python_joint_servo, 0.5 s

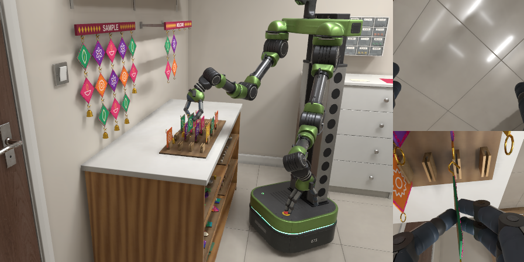R joints -26 47 71 -23 -75 -110, 766 99 931, 29 41 -87, -81 58 0, 0, tips 0 -9 144, 12 6 146, -12 6 146. L joints 41 32 52 -27 -114 -45, 442 594 633, 0 0 -100, -100 0 0, 126, tips 0 75 145, 12 -74 147, -12 -74 147. Torso joints 486. Base. Camera 1370 1629 1423, -36 -88 -32, -93 37 1
right.servo_j([-0.447, 0.822, 1.233, -0.405, -1.302, -1.925])
right.gripper.move(0.000)
right.move_thumb(0.000, -0.009, 0.144)
right.move_index(0.012, 0.006, 0.146)
right.move_middle(-0.012, 0.006, 0.146)
left.servo_j([0.713, 0.563, 0.906, -0.477, -1.988, -0.791])
left.gripper.move(0.126)
left.move_thumb(0.000, 0.075, 0.145)
left.move_index(0.012, -0.074, 0.147)
left.move_middle(-0.012, -0.074, 0.147)
torso.move(0.486)
base.move(0.000, 0.000, 0.000)

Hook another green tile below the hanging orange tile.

right.servo_j([-0.297, 0.763, 1.541, -0.248, -1.436, -2.071])
right.move_thumb(0.000, 0.001, 0.139)
right.move_index(0.012, -0.001, 0.142)
right.move_middle(-0.012, -0.003, 0.142)
left.servo_j([0.712, 0.562, 0.908, -0.477, -1.989, -0.792])
